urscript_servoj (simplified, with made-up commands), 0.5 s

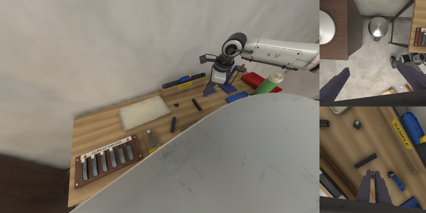R joints 84 100 -89 118 -96 81 -17, 330 -492 895, 9 -6 -99, 58 -81 10, 11. L joints 16 121 -4 99 122 -97 6, 323 493 1125, 0 0 -100, 0 -100 0, 128. Torso joints 350. Base. Head -35 52. Camera 132 -43 1312, 50 -35 -79, -57 -82 0
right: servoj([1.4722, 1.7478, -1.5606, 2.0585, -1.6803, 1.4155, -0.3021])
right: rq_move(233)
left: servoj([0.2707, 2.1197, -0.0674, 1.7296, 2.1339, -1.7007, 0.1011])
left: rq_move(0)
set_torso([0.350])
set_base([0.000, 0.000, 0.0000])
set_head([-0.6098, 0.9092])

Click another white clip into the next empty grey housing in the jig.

right: servoj([1.4337, 1.3916, -1.5022, 2.1872, -1.7117, 1.5140, 0.4083])
right: rq_move(255)
set_base([0.000, 0.000, -0.0001])
